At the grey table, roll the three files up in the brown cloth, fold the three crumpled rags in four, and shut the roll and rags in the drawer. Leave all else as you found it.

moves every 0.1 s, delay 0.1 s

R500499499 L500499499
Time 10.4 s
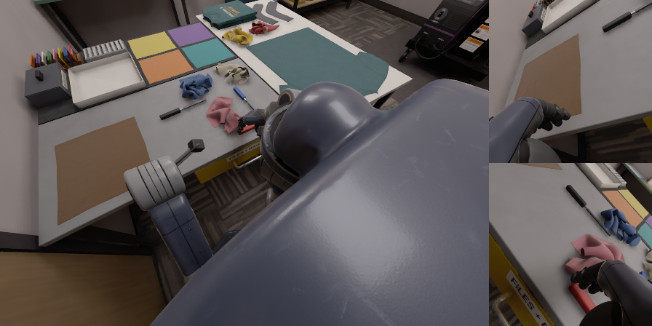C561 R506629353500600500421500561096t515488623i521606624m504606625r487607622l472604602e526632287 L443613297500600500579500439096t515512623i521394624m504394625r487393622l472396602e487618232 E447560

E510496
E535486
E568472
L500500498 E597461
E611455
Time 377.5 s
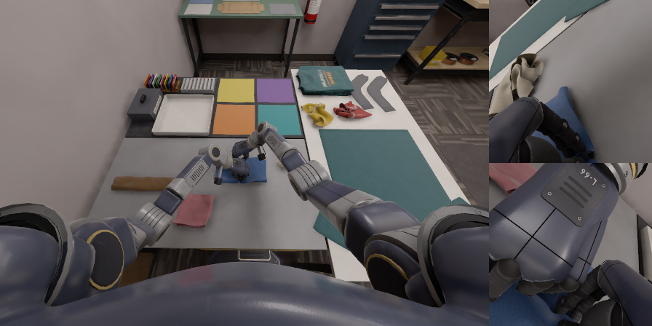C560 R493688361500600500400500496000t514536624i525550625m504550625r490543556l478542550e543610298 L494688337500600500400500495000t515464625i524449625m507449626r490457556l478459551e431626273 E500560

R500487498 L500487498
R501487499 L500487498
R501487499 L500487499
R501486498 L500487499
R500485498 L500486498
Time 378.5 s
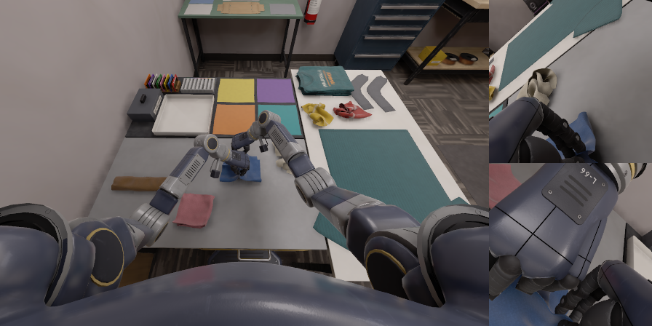C560 R494671361500600500400499496000t514536624i525550625m504550625r490543556l478542550e548614295 L493671337500600500400501496000t515464625i524449625m507449626r490457556l478459551e429626272 E500560

R500480499 L499481498
R500481498500501500500 L500481498500501500500
R500481498 L500481498
R500482498 L500481497
R499482496 L499482495
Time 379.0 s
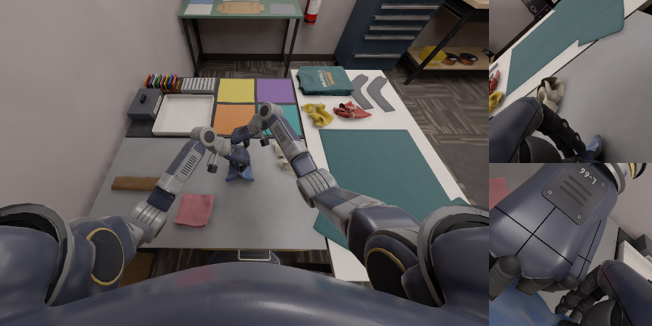C560 R493661360499600500400499497000t514536624i525550625m504550625r490543556l478542550e549614294 L493661336500600500400501497000t515464625i524449625m507449626r490457556l478459551e428625274 E500560

R498482493500501500500 L498484493500501500500
R498484489 L497485489
R497486486500501500500 L496486486500501500500e495500496
R497488483 L496487483500502501500
R496488483500501500500 L496488483
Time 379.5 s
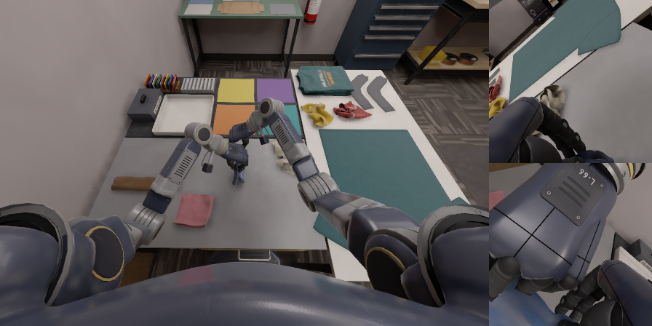C560 R492652355499600500400499498000t514536624i525550625m504550625r490543556l478542550e550616292 L491652331500600501400500498000t515464625i524449625m507449626r490457556l478459551e427625273 E500560

R496489485500502500500 L496490484499501500500
R497490487 L496491487499501500500
R498493490 L498493490
R499496494 L499496493
hold
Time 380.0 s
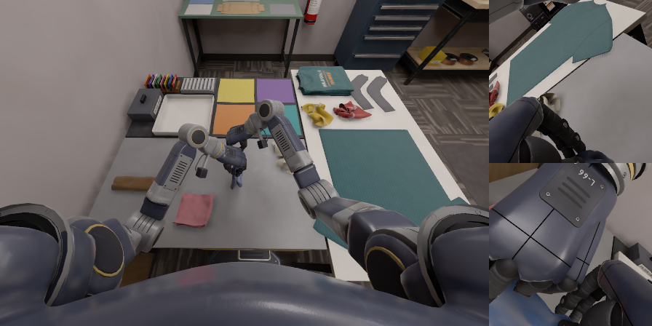C560 R490647349499600500400499500000t514536624i525550625m504550625r490543556l478542550e551619288 L490647324500600500400500500000t515464625i524449625m507449626r490457556l478459551e427627269 E500560

R500499498
R500499499
L500499499
hold
hold
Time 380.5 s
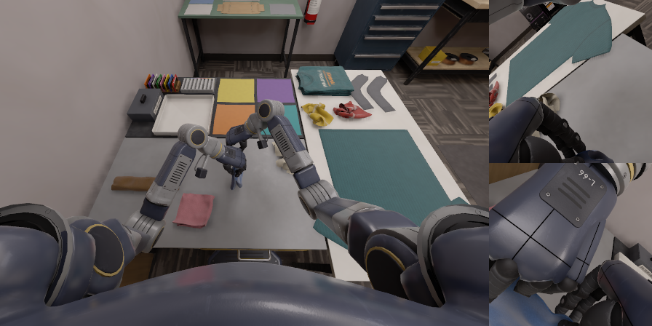C560 R490647348499600500400499500000t514536624i525550625m504550625r490543556l478542550e551620288 L489647324500600500400500500000t515464625i524449625m507449626r490457556l478459551e427627268 E500560

hold
L501500498
hold
L500499498
hold
hold
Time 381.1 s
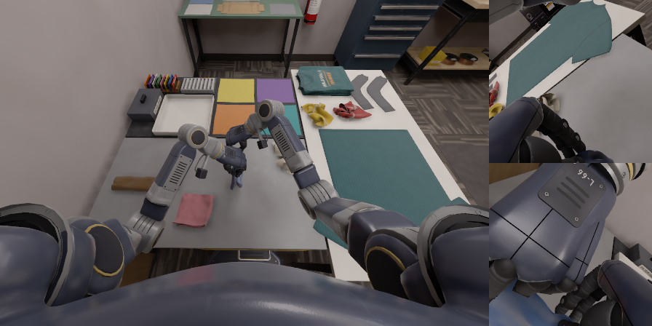C560 R490647348499600500400499500000t514536624i525550626m504550625r490543556l478542550e551620288 L489647324500600500400500500000t515464625i524449625m507449626r490457556l478459551e427627268 E500560

hold
hold
hold
hold
hold
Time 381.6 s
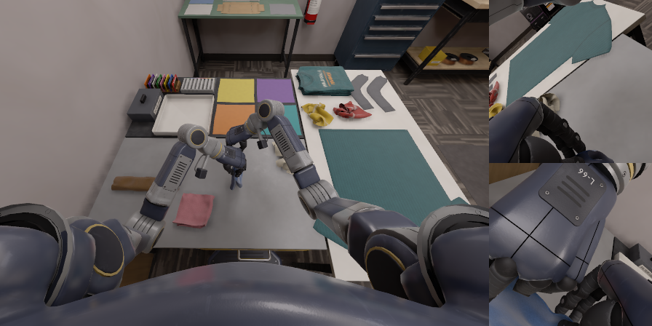C560 R490647348499600500400499500000t514536624i525551626m504550625r490543556l478542550e551620288 L489647324500600500400500500000t515464625i524449625m507449626r490457556l478459551e427627268 E500560

hold
hold
Le504501500
Le512504497
L501500499e517505495
Le517504496
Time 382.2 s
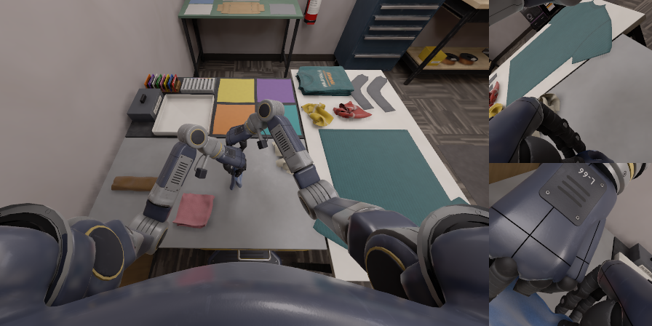C560 R490647348499600500400499500000t514536624i525550626m504550625r490543556l478542550e551620288 L489647324500600500400500500000t515464625i524449625m507449626r490457556l478459551e429628267 E500560

Le516504496
Le516503496
Le515502497
Le513502498
Le513502498
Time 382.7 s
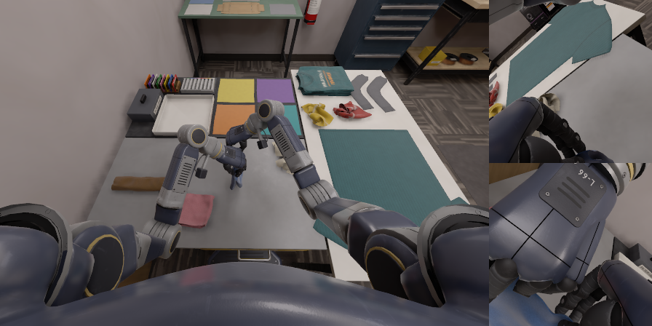C560 R490647348499600500400499500000t514536624i525550625m504550625r490543556l478542550e551620288 L489647324500600500400500500000t515464625i524449625m507449626r490457556l478459551e438630264 E500560

Le513501498
Le512501498
R500500497 L500499497
R499500494 L499499493
R498500488 L498500488
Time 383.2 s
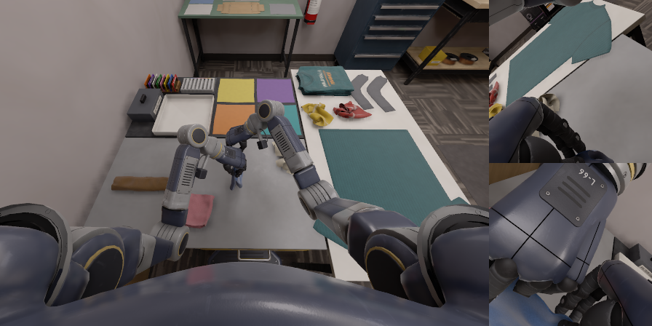C560 R490647348499600500400499500000t514536624i525550625m504550625r490543556l478542550e551620288 L489647323500600500400500500000t515464625i524449625m507449626r490457556l478459551e444631263 E500560

R497499481 L497500481
R497500475500500499500 L497500475
R496501470 L496500470
R496501468 L495501467
R496500467 L495501467
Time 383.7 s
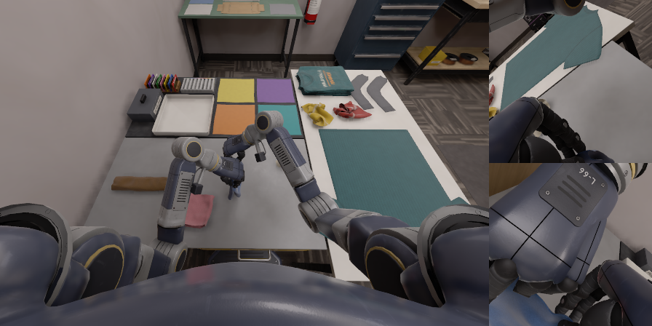C560 R488647335500600500400500500000t514536624i525550625m504550625r490543556l478542550e551624280 L487647311500600500400500500000t515464625i524449625m507449626r490457556l478459551e444632252 E500560

R495500467 L496501468
R495501468 L496501468
R495502470 L495501470
R493502474 L493502474500501500500
R491503480 L491503480
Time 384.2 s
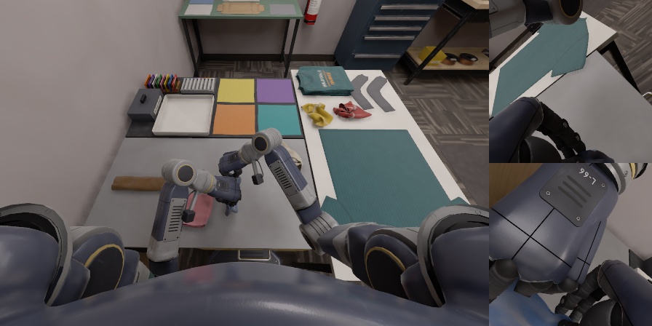C560 R485648319500600500400500500000t514536624i525550625m504550625r490543556l478542550e552629267 L484648294500600500400500500000t515464625i524449625m507449626r490457556l478459551e444631234 E500560

R489504488 L489504487
R487505494 L488506493
R487506498 L487507498
R488507499 L488508499
R491509499 L492509499
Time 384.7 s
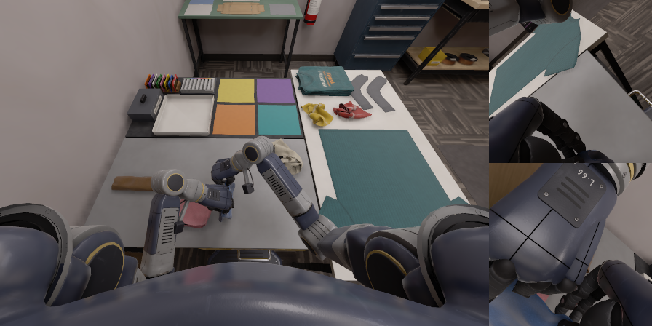C560 R478651314500600500400500500000t514536624i525550625m504550625r490543556l478542550e551630265 L478651290500600500400500501000t515464625i524449625m507449626r490457556l478459551e445629225 E500560

R496511499 L496511499
R501513498 L500513498
R505513499 L504513499
R508512500 L508511499
R511510500 L511509499
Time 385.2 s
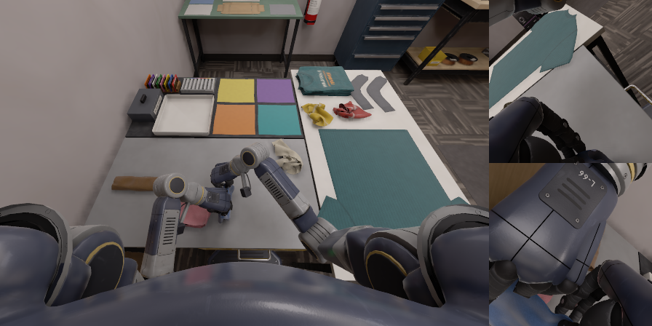C560 R478658314500600500400500500000t514536624i525550625m504550625r490543556l478542550e551631263 L477658290500600500400500501000t515464625i524449625m507449626r490457556l478459551e446628222 E500560

R513507499 L513508499
R514506499 L514507499
R515507499 L515506499
R515507499 L515507499
R514507500 L514508499
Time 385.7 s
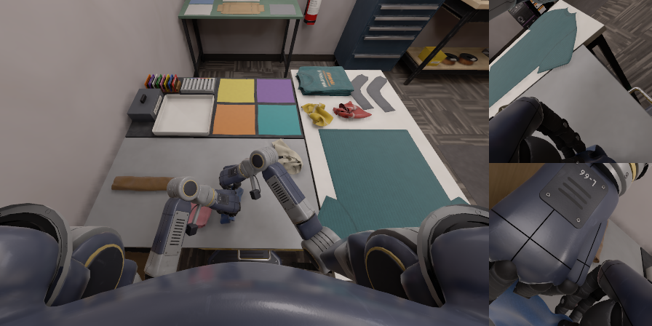C560 R485662314500600500400500500000t514536624i525550625m504550625r490543556l478542550e552632257 L485663290500600500400500501000t515464625i524449625m507449626r490457556l478459551e444628222 E500560

R513508499 L514508499
R514509499 L513508499
R514509499 L513508499
R514509499 L514509499
R513509499 L514509499
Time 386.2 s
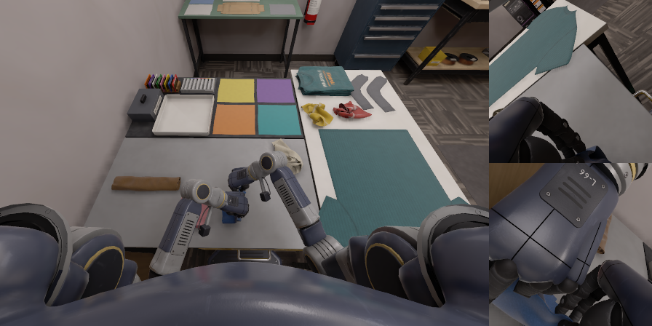C560 R493667314500600500400500500000t514536624i525550625m504550625r490543556l478542550e552632252 L492667290500600500400500501000t515464625i524449625m507449626r490457556l478459551e443628223 E500560

R513509499 L513509499
R513509500 L512509499
R512510499 L512510499
R511511499 L511511499
R511511500 L511511499
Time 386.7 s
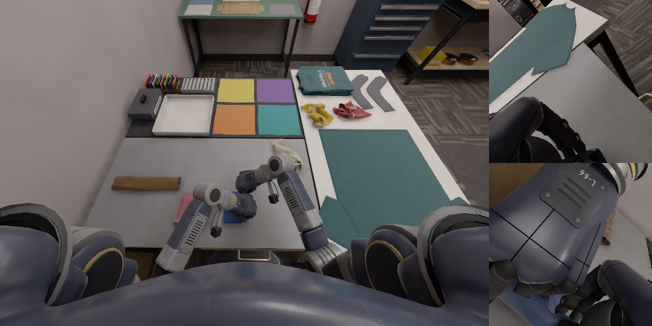C560 R500673314500600500400500500000t514536624i525550625m504550625r490543556l478542550e552633247 L499673290500600500400500501000t515464625i524449625m507449626r490457556l478459551e441629225 E500560

R511511500 L511511499
R511512499 L510512499
R510512499 L510512498
R510512499 L511512499
R510512499 L510512499
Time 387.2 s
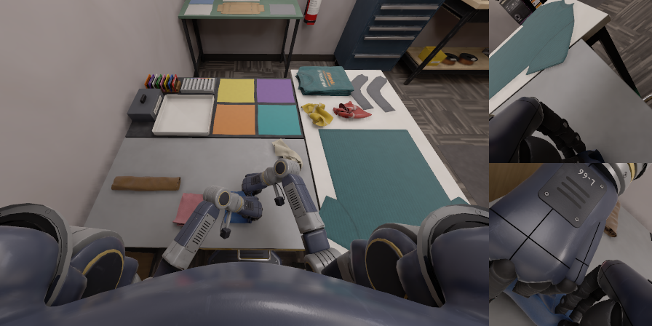C560 R506680314500600500400500500000t514536624i525550625m504550625r490543556l478542550e551633244 L505680290500600500400500501000t515464625i524449625m507449626r490457556l478459551e441630227 E500560

R510512499 L509512499
R509512499 L509512499
R508511499 L508510499
R506508500 L506508499
R504505500 L504505499
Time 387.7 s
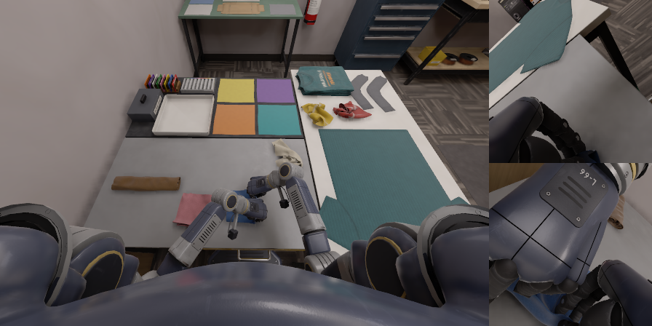C560 R511686314500600500400500500000t514536624i525550625m504550625r490543556l478542550e551632243 L510686290500600500400500501000t515464625i524449625m507449626r490457556l478459551e440631231 E500560

R502503499 L502503499
R500501499
hold
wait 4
R500500500
R500501500
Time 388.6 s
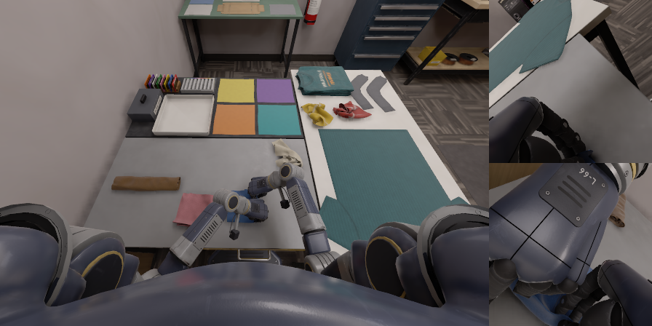C560 R511688314500600500400500500000t514536624i525550625m504550625r490543556l478542550e551632243 L511688290500600500400500501000t515464625i524449625m507449626r490457556l478459551e440631231 E500560

hold
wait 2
R501499499t503519493i497493497m501493496r500499502l500499501 L501500499t502478491i497507497m499508495r500501502l500500501
R502499499t502504498i499506500m502505499r500498506l501498505 L502500499t501494497i499495499m499495498r500501504l501502505
R502499499t501492500i501514500m502515500 L503500499t500507499i500486500m499486499r500502508
R502499499t501489500i499514499m502516500r500499507l501499507 L503500499t500510500i500484501m499485500r500501505l500501506
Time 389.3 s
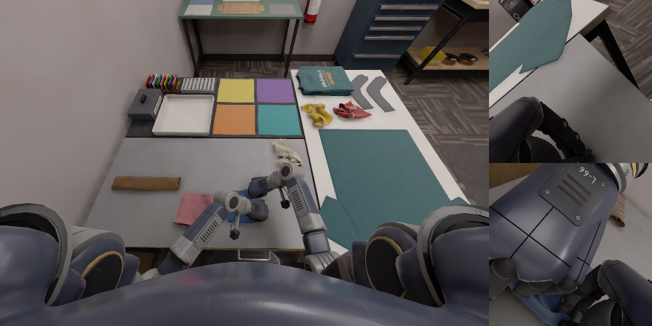C560 R512688314500600500400500500000t514537624i525553626m505552625r490542558l478540552e551632243 L512688290500600500400500501001t515463625i524447626m507447625r490458558l478459553e440631232 E500560

R503499499t500489501i499511500m501512501r500499505 L503499500t500511501i500488500
R503499499t500495500i499505500m500504500 L503499500t500505500i500496499m500496500r500500502l500500502
R503499499t500499500i500501500l500500501 L503499500l501500501
R502497499 L502497500i500501500r500500502
R502494499 L502493499l500500501
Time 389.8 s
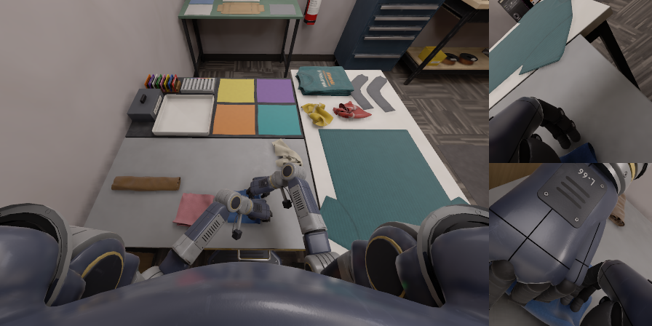C560 R513687314500600500400500500026t515526624i524567625m506567625r490540566l479539559e551632243 L513688290500600500400500501026t515473624i524433625m506433625r490459564l479461559e440631233 E500560

R503490500 L503490499
R503488500 L502489499
R503487500 L502488499
R505487500 L501486500
R509485502 L500484502r500501501
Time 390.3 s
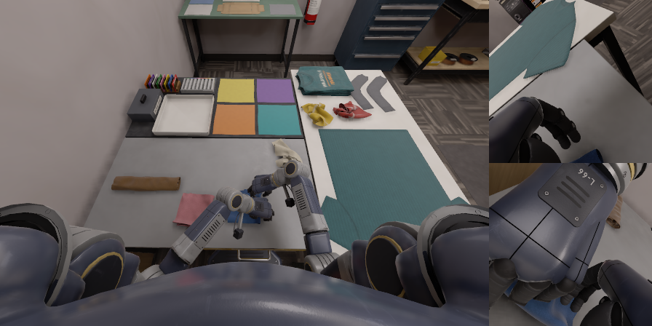C560 R515682314500600500400500500026t515526624i524567625m506567625r490540566l479539559e551632243 L514682290500600500400500501025t515473624i524433625m506433625r490459565l478461560e440631234 E500560

R513483504 L499484503
R515482505 L499483503
R515483505500501500500 L499483503
R511486504 L499486502
R508490502 L499490501
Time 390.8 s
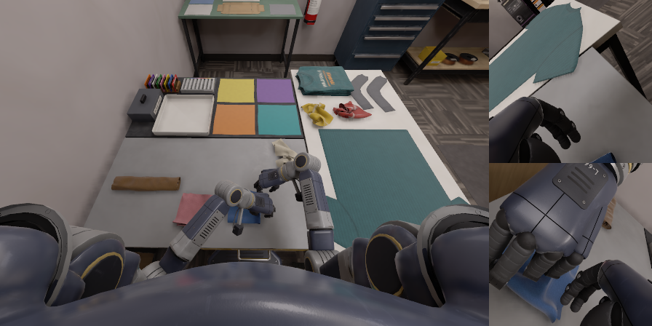C560 R522673316500600500400500501026t515526624i524567625m506567625r490540566l479539559e551633245 L514673292500600500400500501025t515473624i524433625m506433625r490460566l478461560e440632236 E500560

L499495501
R501498499
L500500499
hold
R500500499 L500499499
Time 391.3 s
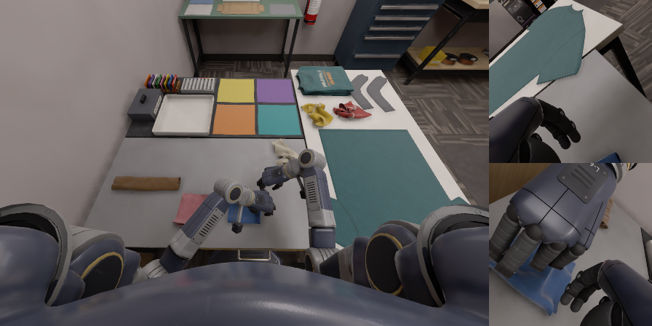C560 R524670317500600500400500501026t515526624i524567625m506567625r490540566l479539559e551633246 L514671292500600500400500501025t515473624i524433625m506433625r490460566l478461560e441632237 E500560

R504499500500501500500 L500498501500499500500
R509496500500504500500 L500497504
R515492501500507500500 L500494509500499500500
R522490501500509500500 L501492513500498500500
R529488501500512500500 L501491516500498500500
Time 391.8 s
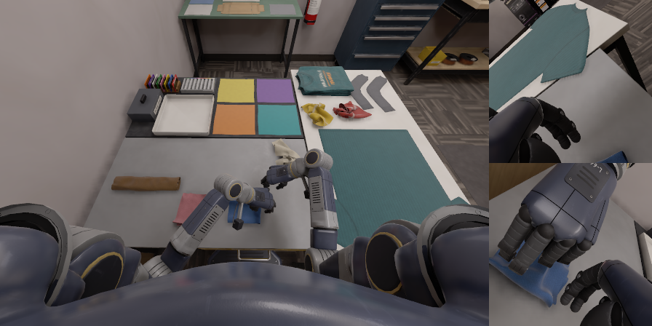C560 R530668318500600500400500509026t515526624i524567625m506567625r490540566l479539559e551633246 L514669295500600500400500499025t515473624i524433625m506433625r490460566l478461560e441632239 E500560

R532486501500514500500 L501489517500498500500
R533485501500515500500 L501488518500497500500
R534485502500515499500 L501489519500497500500
R533485502499514499500 L500489519500498500500
R532486502500514500500 L501489520500498500500
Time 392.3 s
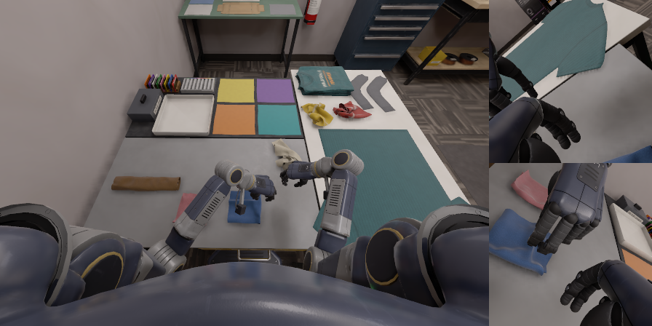C560 R548661319500600500407500535026t515526624i524567625m506567625r490540566l479539559e550633245 L515663306500600500400500495025t515473624i524433625m506433625r490460566l478461560e443633249 E500560

R529487502500514500500 L501490522500497500500
R525489502500515499500 L501491524500497500500
R520491503500515499500 L502492528500496500500
R515493503500514500500 L503493532500496500500
R513493504500514500500 L502493534501496500500
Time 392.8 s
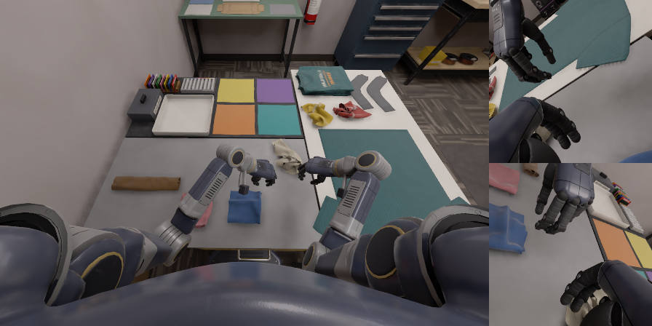C560 R562655320500600500420500560026t515526624i524567625m506567625r490540566l479539559e550633247 L516658320500600499401500488025t515473624i524433625m506433625r490460566l478461560e445631262 E500560

R512494503500514500500 L502494534501496499500
R511495503500515500500 L503494534500496499500
R511495503500515499500 L503494533500496500500
R512494503500514499500 L502494534501495500500
R512494503500514500500 L502494534501495500500
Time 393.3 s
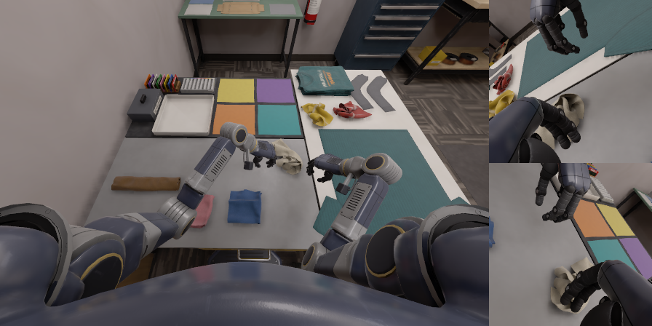C560 R569652323500600500440500580026t515526624i524567625m506567625r490540566l479539559e550633246 L518655339500600499402500481025t515473624i524433625m506433625r490460566l478461560e448626277 E500560

R511494503501513500500 L502495530501496500500
R508495502501511500500 L502495525501497500500
R505497501500508500500 L501496517
R503498500500505500500 L500497510500499499500
L499499504
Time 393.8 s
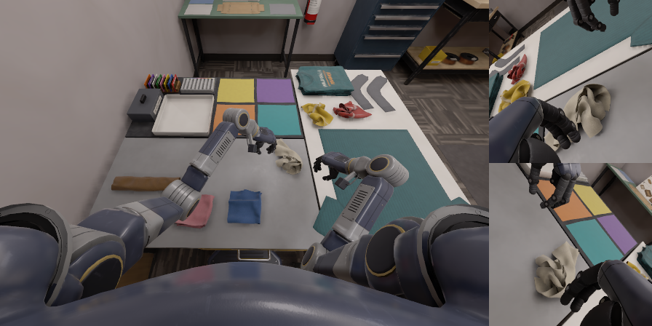C560 R574650324500600500458500591026t515526624i524567625m506567625r490540566l479539559e549633246 L519653354500600500403500475025t515473624i524433625m506433625r490460566l478461560e451620288 E500560

hold
hold
L499499499
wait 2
L498500499
hold
L499499499
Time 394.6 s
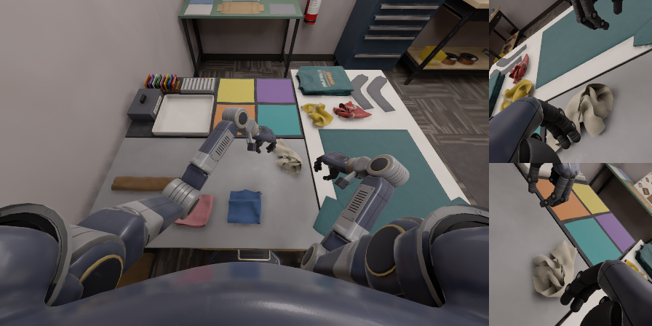C560 R574650324500600500458500591026t515526624i524567625m506567625r490540566l479539559e549633246 L519653354500600499403500475025t515473624i524433625m506433625r490460566l478461560e451619289 E500560

R500499499
hold
Rt500497500i500503500m500503500 L500500499501499500500t500503500i500497500m500497500
R499499498 L501499499501497500500
R500497497 L502499499500495500500
R500496496 L503499500500493500500
R501495496500499499500 L505499500500490500500
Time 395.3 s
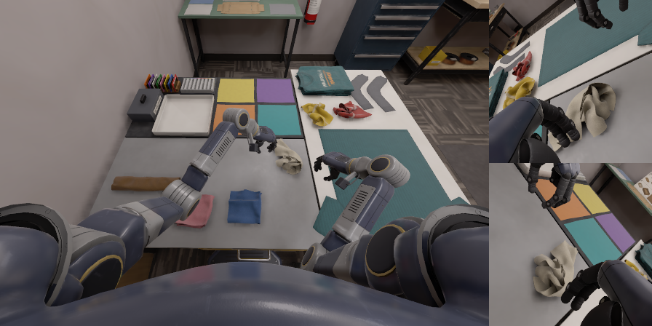C560 R574649324500600500458500591031t515524624i524570625m506570625r490540566l479539559e549633246 L520653355500600500404500471031t515476624i524431625m506430625r490460566l478461560e451620288 E500560

R501495495 L506499500500487500500
R501494494500499500500 L506500501500486500500
R501494494 L506500501500487500500
R501494494500499500500 L507499500501487500500
R501494494 L507499500501486500500
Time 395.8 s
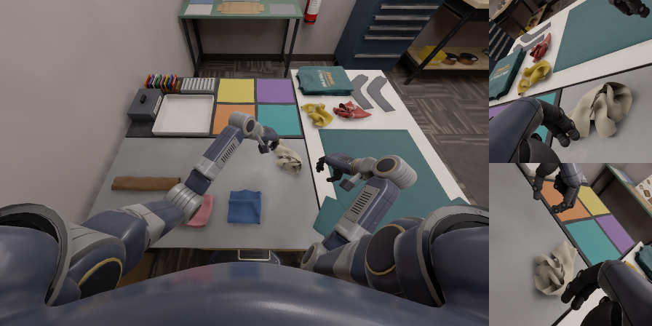C560 R575646321500600500457500590032t515524624i524570625m506570625r490540566l479539559e549633246 L523653355500600499414500449031t515476624i524430625m506430625r490460566l478461560e453621286 E500560

R501494495 L507499500500486500500
R501494495500499500500 L506499500500487500500
R501494494 L506499500500487500500
R501494494500499500500 L506500501500486500500
R500494494 L507499501501486500500
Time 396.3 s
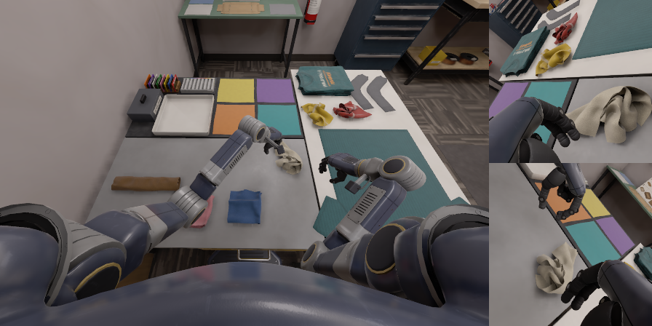C560 R576643319500600500456500590032t515524624i524570625m506570625r490540566l479539559e550633247 L527653356500600500430500429031t515476624i524430625m506430625r490460566l478461560e456622284 E500560

R500494494500499500500 L507499500501487500500
R501494494 L506499500500487500500
R501494495 L506499500500486500500
R501495494500499500500 L506499501500486500500
R501495494 L506500500500487500500
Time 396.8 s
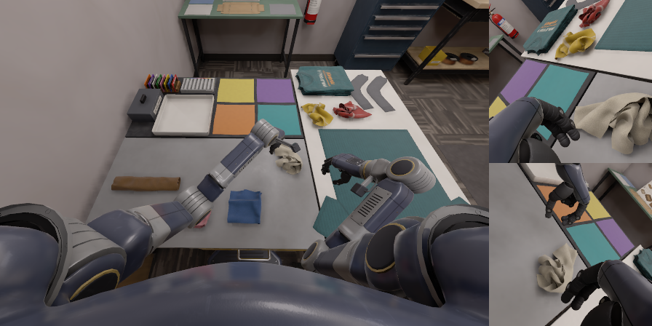C560 R577640316500600500454500589032t515524624i524570625m506570625r490540566l479539559e550632248 L531653357500600500451500413031t515476624i524430625m506430625r490460566l478461560e461621284 E500560

R500494494500499500500 L506499500500487500500
R500493494 L507499500500486500500
R501494495500499500500 L506500500500486500500
R501494495 L506499500501487500500
R501494494 L506499500501487501500
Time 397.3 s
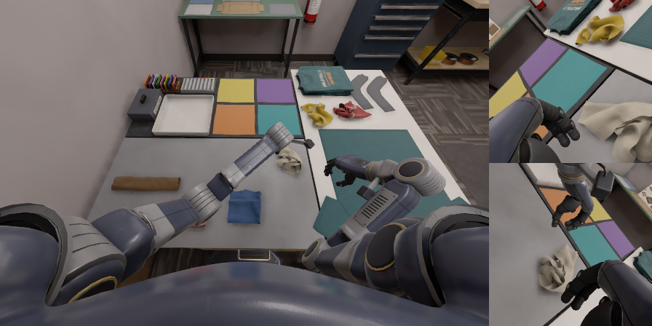C560 R578638313500600500453500588032t515524624i524570625m506570625r490540566l479539559e551632249 L535653358500600500476500403031t515476624i524430625m506430625r490460566l478461560e467618285 E500560

R501494494500499500500 L506499501500486500500
R500494494 L506499501500486500500
R500494494499499500500 L507499500500487500500
R501495495 L506499500500488500500
R501495495500499500500 L505499500500489500500
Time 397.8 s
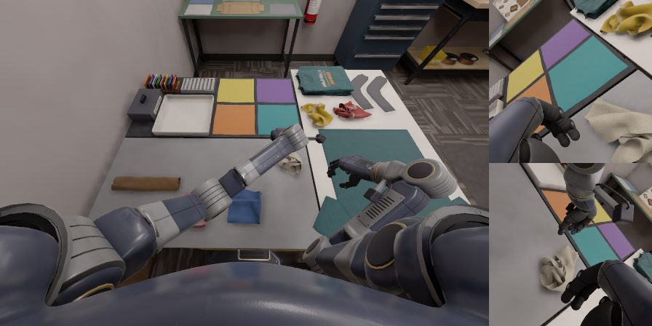C560 R578635311500600500451500587032t515524624i524570625m506570625r490540566l479539559e552632251 L539653358500600500502500400031t515476624i524430625m506430625r490460566l478461560e475613287 E500560

R500496496 L504499500500491500500
R499497497 L502499500500494500500
R499498498 L500500499500497500500
hold
hold
